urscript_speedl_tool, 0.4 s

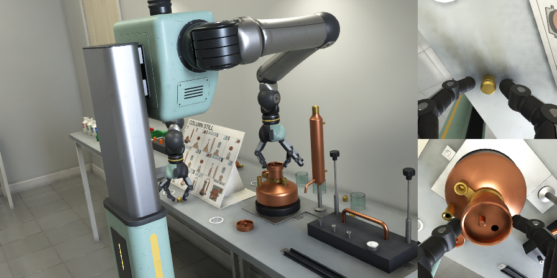R 178 501 1457, 1 100 -1, 98 -2 -19, 54, tips 0 -37 145, 23 89 140, 0 34 147, -23 89 140. L -192 653 1613, -6 100 0, 100 6 1, 27, tips 0 23 145, 23 -103 129, 0 -21 146, -23 -102 129. Base. Camera 674, -3 26 97, 99 11 0

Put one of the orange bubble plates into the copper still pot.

speedl(in_tool([-0.002, -0.001, 0.014, 0.00, 0.00, 0.00]), a=5) # right
rq_move(177) # right
set_thumb([0.000, -0.004, 0.001]) # right
set_index([0.000, 0.000, 0.000]) # right
set_middle([0.000, 0.005, 0.002]) # right
set_ring([0.000, 0.000, 0.000]) # right
speedl(in_tool([-0.001, 0.001, 0.000, 0.00, 0.00, 0.00]), a=5) # left
rq_move(201) # left
set_thumb([0.000, -0.002, 0.000]) # left
set_index([0.000, 0.000, 0.000]) # left
set_middle([0.000, 0.003, 0.000]) # left
set_ring([0.000, 0.000, 0.000]) # left
set_base([0.000, 0.000, 0.000])
